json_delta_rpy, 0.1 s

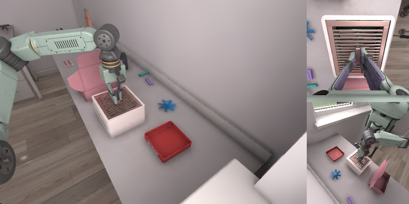R 653 51 114, 0 0 -100, -99 17 0, 11. Camera 391 -431 534, 54 54 -64, 72 -69 2

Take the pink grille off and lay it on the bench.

{"arm": {"position": {"x": -0.1, "y": -1.0, "z": 7.0}, "grip": 0.00}}
